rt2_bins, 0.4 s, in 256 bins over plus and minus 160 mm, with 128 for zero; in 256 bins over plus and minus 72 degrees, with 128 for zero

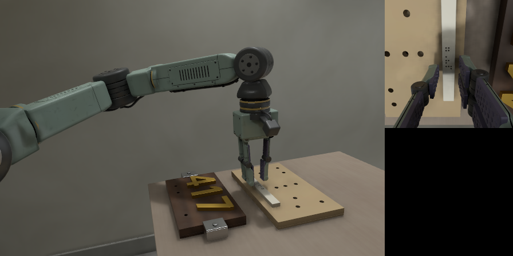R 756 -3 51, 0 0 -100, -99 13 0, 27. Camera 452 -486 320, 30 92 -26, 94 -33 -8

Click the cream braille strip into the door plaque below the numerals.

0 128 128 118 128 128 128 198
